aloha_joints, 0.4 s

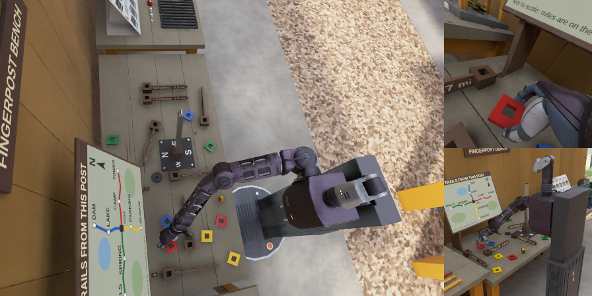R joints 77 5 -135 52 77 -7 65, 599 36 40, -9 28 -96, 96 29 -1, 49, tips 13 8 104, 20 69 105, 6 70 105, -8 34 50, -18 33 44. Torso joints 662. Base. Camera 609 38 1303, -26 -32 -91, -96 19 20
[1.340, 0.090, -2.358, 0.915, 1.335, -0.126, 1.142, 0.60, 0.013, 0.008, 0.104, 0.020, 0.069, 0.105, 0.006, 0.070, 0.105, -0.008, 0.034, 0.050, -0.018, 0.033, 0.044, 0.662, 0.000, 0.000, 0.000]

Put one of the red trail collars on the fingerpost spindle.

[1.474, 0.306, -2.130, 1.207, 1.282, -0.352, 1.071, 0.42, 0.014, 0.032, 0.100, 0.019, 0.057, 0.104, 0.005, 0.058, 0.103, -0.008, 0.034, 0.049, -0.018, 0.034, 0.044, 0.661, 0.000, 0.000, 0.000]
